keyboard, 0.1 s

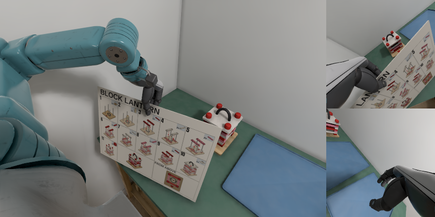R 589 349 -43, 0 100 0, 55 0 83, 50, tips 15 14 124, 24 79 125, 6 79 125. L -42 320 354, -13 97 -20, -53 -24 -81, 0, tips 15 -43 123, 21 -55 124, 4 -54 125. Base. Head 44 41. Camera 613, 0 66 75, 100 0 0

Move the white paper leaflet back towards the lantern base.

L> d7 f1 w2 e4
